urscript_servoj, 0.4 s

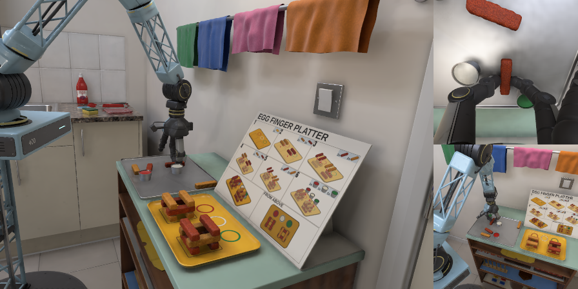R joints 6 37 30 120 -33 31 -63, 589 180 889, 0 2 -100, -36 93 1, 16, tips 0 -21 176, 30 125 157, 0 18 179, -30 124 157. Torso joints 519. Camera 673 -961 1277, 6 96 -27, 100 -5 5
servoj([0.1108, 0.6390, 0.5246, 2.0923, -0.5799, 0.5470, -1.1053])
rq_move(227)
set_thumb([0.000, -0.021, 0.176])
set_index([0.030, 0.125, 0.157])
set_middle([0.000, 0.018, 0.179])
set_ring([-0.030, 0.124, 0.157])
set_torso([0.519])

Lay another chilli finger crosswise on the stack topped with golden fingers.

servoj([0.1295, 0.6184, 0.5466, 2.0929, -0.5605, 0.5680, -1.1224])
rq_move(252)
set_thumb([0.000, -0.020, 0.175])
set_index([0.030, 0.122, 0.160])
set_middle([0.000, 0.013, 0.178])
set_ring([-0.030, 0.121, 0.160])
